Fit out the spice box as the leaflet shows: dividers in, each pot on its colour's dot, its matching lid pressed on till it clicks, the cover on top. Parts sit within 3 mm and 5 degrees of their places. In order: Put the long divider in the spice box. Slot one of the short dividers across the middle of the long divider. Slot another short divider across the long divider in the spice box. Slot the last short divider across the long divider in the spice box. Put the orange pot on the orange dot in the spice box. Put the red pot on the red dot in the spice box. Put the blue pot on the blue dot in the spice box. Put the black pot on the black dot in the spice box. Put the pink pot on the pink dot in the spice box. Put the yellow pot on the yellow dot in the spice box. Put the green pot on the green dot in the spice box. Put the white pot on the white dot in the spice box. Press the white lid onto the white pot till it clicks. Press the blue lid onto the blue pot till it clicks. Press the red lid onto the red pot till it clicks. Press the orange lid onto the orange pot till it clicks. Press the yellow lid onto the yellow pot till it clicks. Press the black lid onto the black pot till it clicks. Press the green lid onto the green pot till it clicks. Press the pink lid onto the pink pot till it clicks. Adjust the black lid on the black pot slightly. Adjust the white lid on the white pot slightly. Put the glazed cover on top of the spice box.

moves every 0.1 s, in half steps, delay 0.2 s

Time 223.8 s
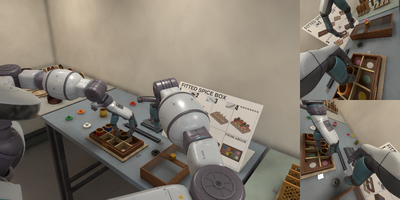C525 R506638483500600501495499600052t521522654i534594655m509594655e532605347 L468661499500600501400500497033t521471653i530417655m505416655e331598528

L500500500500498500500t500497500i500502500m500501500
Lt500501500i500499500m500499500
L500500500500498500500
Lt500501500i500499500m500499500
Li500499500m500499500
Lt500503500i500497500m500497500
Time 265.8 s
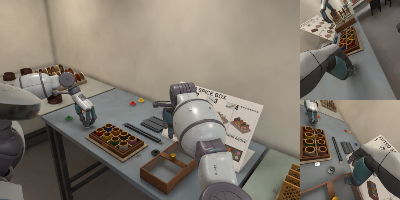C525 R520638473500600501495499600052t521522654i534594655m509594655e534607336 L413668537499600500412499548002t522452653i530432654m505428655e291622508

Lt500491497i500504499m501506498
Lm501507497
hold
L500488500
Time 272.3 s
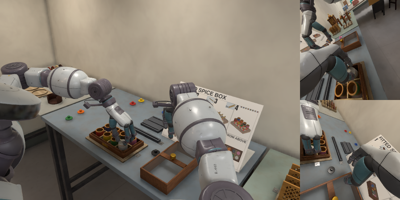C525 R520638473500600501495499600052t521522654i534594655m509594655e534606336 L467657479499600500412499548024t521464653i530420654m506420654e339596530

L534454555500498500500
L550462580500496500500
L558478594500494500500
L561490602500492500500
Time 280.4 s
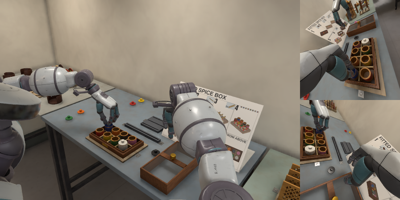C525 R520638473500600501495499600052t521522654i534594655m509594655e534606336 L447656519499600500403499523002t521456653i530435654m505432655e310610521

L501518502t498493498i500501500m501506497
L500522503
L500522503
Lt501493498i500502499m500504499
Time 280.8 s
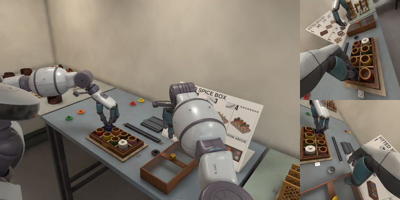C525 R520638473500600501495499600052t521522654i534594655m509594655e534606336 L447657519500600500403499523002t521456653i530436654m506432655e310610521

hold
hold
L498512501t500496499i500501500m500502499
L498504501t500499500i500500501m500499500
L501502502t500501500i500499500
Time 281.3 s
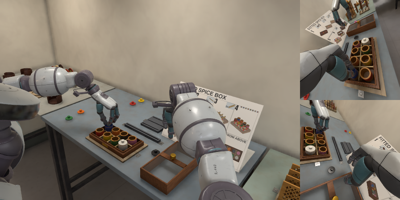C525 R520638473500600501495499600052t521522654i534594655m509594655e534606336 L447657519499600501403499523002t522456653i530436653m505432655e310610521

L500500500i500499500m500499500
L500500500t499501500i500498500m500499500
Lt500502500i500498500m500498500
Lt500505500i500493500m501494500
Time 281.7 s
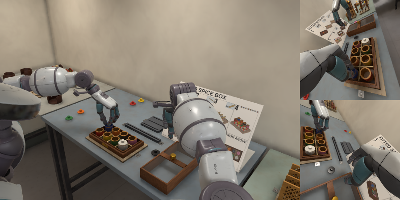C525 R520638473500600501495499600052t521522654i534594655m509594655e534606336 L447657519499600500403499523005t522458653i530435654m505430655e310610521

Lt500508500i500485501m501489500
Li499485501m501489500
Lt500503500i499492501m500494500
L500498500m500499500
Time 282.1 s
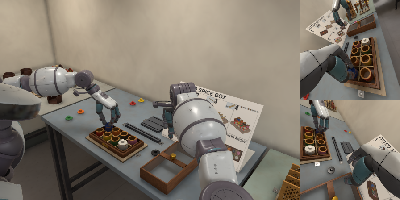C525 R520638473500600501495499600052t521522654i534594655m509594655e534606336 L447657519499600500403499523023t522464653i530422655m506420655e310610521

L500484500t500499500
L501470504
L508456524
L516454551
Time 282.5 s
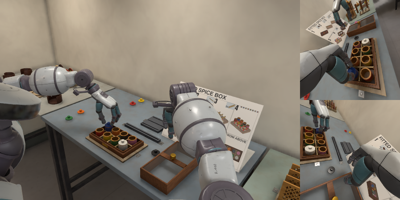C525 R520638473500600501495499600052t521522654i534594655m509594655e534606336 L447654519499600500403499523025t522465653i529420655m506419655e310610521

L526462578
L532478596
Re500502500 L535490606e550476520
L533496608e556478521
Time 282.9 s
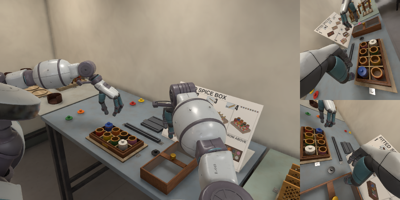C525 R520638473500600501495499600052t521522654i534594655m509594655e534606336 L451646533499600500403499523024t522464653i529420655m506419655e317605524

L533500608e557480520
L535498606
L535500606
L535502606
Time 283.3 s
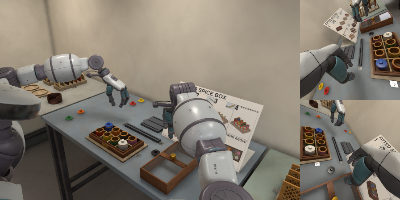C525 R520638473500600501495499600052t521522654i534594655m509594655e534606336 L458646555499600499403499523024t522464653i529420655m506419655e329600528

L535502606
L535504606
L535506606
Re500502500 L532512606e600498510
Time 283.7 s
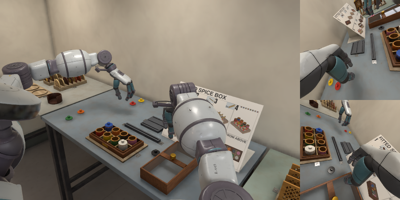C525 R520638473500600500495499600052t521522654i534594655m509594655e534606336 L465646577499600499403500523024t522464653i529420655m506419655e345596531

L532524603
L530540597
L527556580503500500500
L519566558
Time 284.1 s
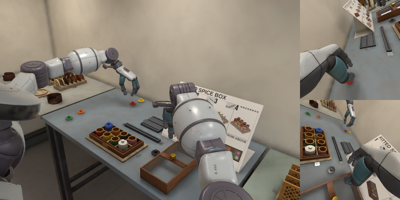C525 R520638473500600500495500600052t521522654i534594655m509594655e534606336 L472650598500600499403500523024t522464653i529420655m506419655e366596533

L510560533
L502546513
L500524503
L498508501
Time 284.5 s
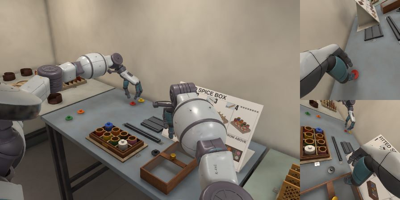C525 R520638473500600500495500600052t521522654i534594655m509594655e534606336 L475662606499600499403499523024t522464653i529420655m506419655e378602532

hold
hold
L500514500t500497500i500505500m500504500
L502526499t500495500i500506500m500505500
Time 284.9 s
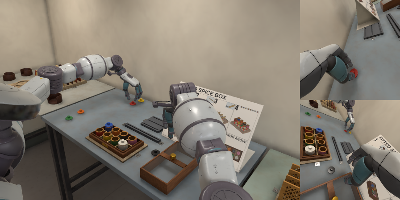C525 R520638473500600501495499600052t521522654i534594655m509594655e534606336 L475663606499600500403499523024t522464653i529420655m506419655e378602532

L500534497i500507500m500505500
L500528500t500495500i500507500m499505500
L498516501t500496500i500507500m499505500
L500504500t500496500i500507500m500505500
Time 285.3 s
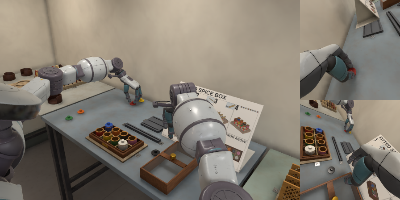C525 R520638473500600501495499600052t521522654i534594655m509594655e534606336 L475669605499600500403499523013t522459653i529427655m506425655e378604532

Lt500501500i500506499m500506500
Lm500506500
Lt500496499i500504499m500501499
Lt500489497i500505498m500500499
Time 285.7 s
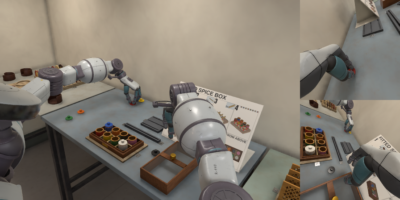C525 R520638473500600501495499600052t521522654i534594655m509594655e534606336 L475669605499600500403499523006t522459654i529434655m506432655e378604532

Lt501484495i500507497m500500498
Li500507497m501503498
L500498500t501488497m501505498
L500484500
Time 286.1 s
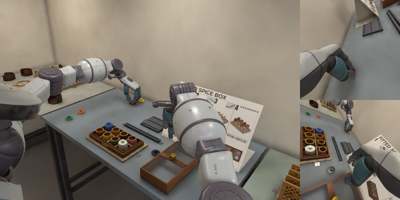C525 R520638473500600501495499600052t521522654i534594655m509594655e534606336 L475669606499600500403499523000t522454652i530437654m505429654e378604532

L500466497m500506497
L497442490m500507497
L492424476t501489496i499506498m501508497
L482418453t501489496m501508497
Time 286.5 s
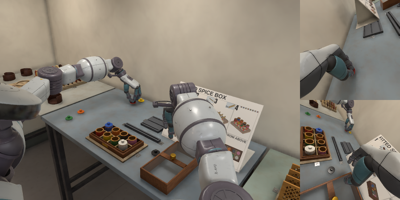C525 R520638473500600500495500600052t521522654i534594655m509594655e534606336 L475663605499600500403499523000t522453653i530437654m505429655e376602532

L471426432t501488496
L464446412
L461464402
L459482396
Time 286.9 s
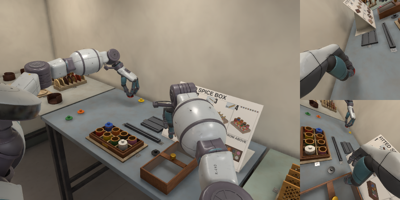C525 R520638473500600501495499600052t521522654i534594655m509594655e534606336 L470648592499600501403499523000t522453653i529438654m506429655e358595532

L459492396
L458498394
L458498394
L458500394
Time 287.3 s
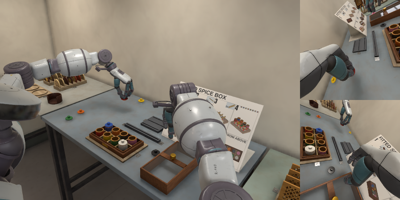C525 R520638473500600501495499600052t521522654i534594655m509594655e534606336 L461646571499600501403499523000t522453653i529438654m506429655e337597530

L458502394
L458502394
L458500394
L460500393
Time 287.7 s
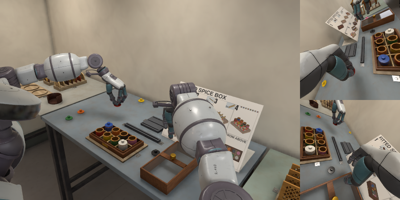C525 R520638473500600501495499600052t521522654i534594655m509594655e534606336 L453646550499600501403499523000t522453653i529438654m506429655e322603526

L460502393i500504499m501509496
L459504396
L459506396
L462508403e457522480
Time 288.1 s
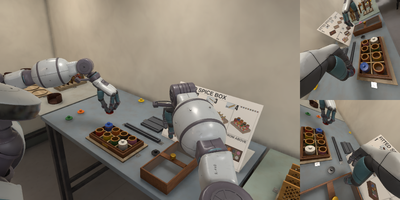C525 R520638473500600501495499600052t521522654i534594655m509594655e534606336 L444646528500600501403499523000t522453653i530438654m506430655e310610521

L467512412
L475518436
L483520460
L492512483
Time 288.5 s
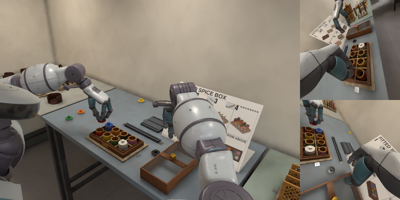C525 R520638473500600501495499600052t521522654i534594655m509594655e534606336 L437648510500600501403499523000t522453653i530438654m506430655e302614517

hold
hold
hold
L500514500t500490497i500502499m500507497
L500524500t499491498i500501500
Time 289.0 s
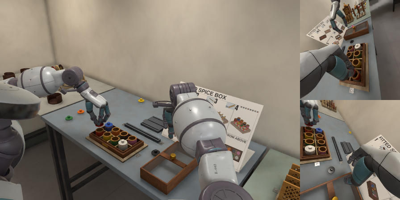C525 R520638473500600501495499600052t521522654i534594655m509594655e534606336 L436649508499600500403499523000t522453653i530438654m506430655e301615516

L498528501t499492498m501506497
L498524501t499493498
L500518500t499494498m501506497
L502514499i499501499
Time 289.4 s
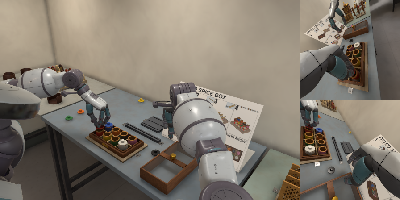C525 R520638473500600501495499600052t521522654i534594655m509594655e534606336 L436653508499600500403499523000t522453653i530438655m505429655e300616515

L502510499m500506497
L500510500t499494498
L500510500
L500512500
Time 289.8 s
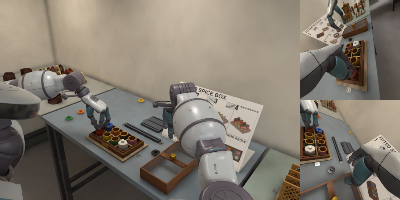C525 R520638473500600501495499600052t521522654i534594655m509594655e534606336 L436656508499600500403499523000t522454653i529438654m505429655e300616515

L500518500m501505498
L500522500
Lt500494498i500503499m501503499
hold
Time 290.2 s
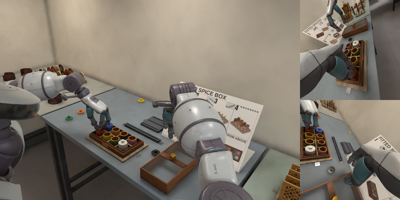C525 R520638473500600501495499600052t521522654i534594655m509594655e534606336 L436657508500600500403500523000t522454653i529438654m505430654e300616515

hold
L500512503t500497500i500501500m500502500
L498504501t500499500i500499500m499500500
L500502500t500501500m500499500
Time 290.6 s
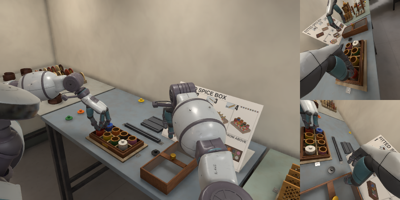C525 R520638473500600501495499600052t521522654i534594655m509594655e534606336 L436657508499600500403499523000t522454653i530438654m506430654e300616515

L500500500i500499500
Lt500501500i500498500m501499500
Lt500502500m500499500
Lt500505500i500493500m500495499
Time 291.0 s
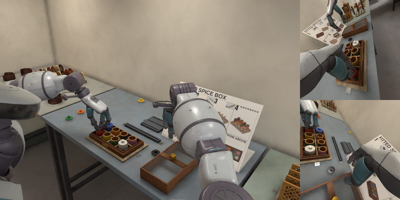C525 R520638473500600501495499600052t521522654i534594655m509594655e534606336 L436657508499600500403499523002t522456653i530438654m505428655e300616515

Lt500509500i499483501m500491499
Li499480500m501489499
Li500488500m500495500
L500498500t500501500i501497500m500500501
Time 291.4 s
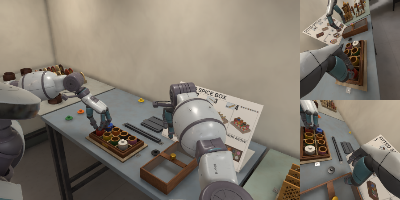C525 R520638473500600501495499600052t521522654i534594655m509594655e534606336 L436657508499600500403499523017t522462653i529426654m505421654e300616515

L500484500
L498468504
L485458524
L472456549e487502492
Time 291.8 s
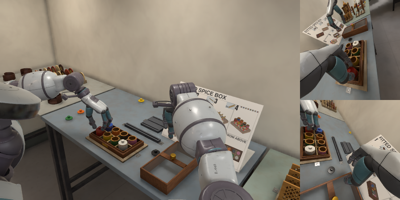C525 R520638473500600501495499600052t521522654i534594655m509594655e534606336 L436655508499600500403499523025t522464653i530419654m506419654e300616515

L456466575
L447480590
L443490598
L443496598
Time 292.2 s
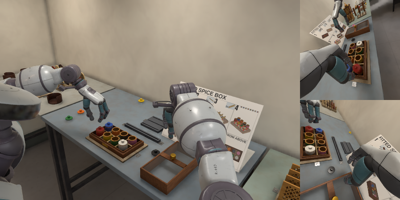C525 R520638473500600501495499600052t521522654i534594655m509594655e534606336 L430647519500600500403500523024t522464653i530420654m506419654e296618513

L443498598
L443500598e488504491
L443502598e495496496
L443504598
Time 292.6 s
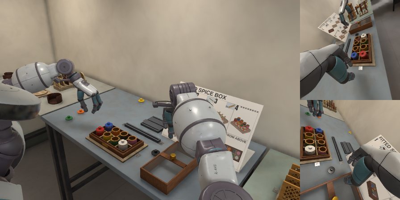C525 R520638473500600501495499600052t521522654i534594655m509594655e534606336 L419646539500600499403500523024t522464653i530420654m506419654e293621510

L443506598
L443510598
L444522595
L447534590
